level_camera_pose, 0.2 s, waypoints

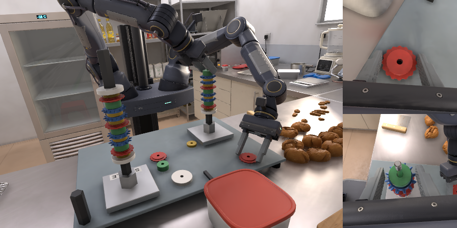R 112 126 716, 60 71 37, 53 0 -85, 48. L 206 365 541, -51 71 -49, -70 0 72, 53. Base. Camera 1213, -3 36 93, 100 8 0
R528531429560571537553500415048 L551591385449571451430500572053 B500500500

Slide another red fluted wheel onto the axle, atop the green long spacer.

R524531427560571537553500415048 L552586386449571451430500572045
